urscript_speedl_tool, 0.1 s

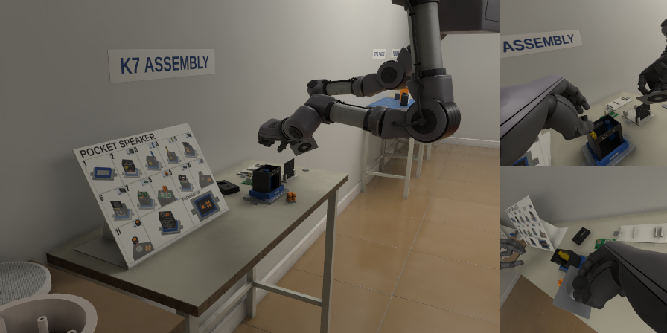R 191 326 1488, 5 47 -88, -89 42 18, 25, tips 15 25 124, 22 65 125, 5 65 125, -12 42 56, -28 39 51. L 80 293 1280, 0 79 61, 67 45 -59, 22, tips 15 -28 124, 22 -65 126, 5 -65 125, -11 -40 66, -27 -38 60. Base. Camera 491, 0 27 96, 100 0 0

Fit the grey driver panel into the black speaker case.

speedl(in_tool([0.067, 0.007, 0.009, 0.08, 0.13, 0.17]), a=5) # right
rq_move(227) # right
set_thumb([0.000, 0.000, 0.000]) # right
set_index([0.000, 0.000, 0.000]) # right
set_middle([0.000, 0.000, 0.000]) # right
set_ring([0.000, 0.000, 0.000]) # right
set_little([0.000, 0.000, 0.000]) # right
speedl(in_tool([0.139, -0.062, 0.087, 0.00, 0.57, 0.80]), a=5) # left
rq_move(196) # left
set_thumb([0.000, 0.000, 0.000]) # left
set_index([0.000, 0.000, 0.000]) # left
set_middle([0.000, 0.000, 0.000]) # left
set_ring([0.000, 0.000, 0.000]) # left
set_little([0.000, 0.000, 0.000]) # left
set_base([0.000, 0.000, 0.00])
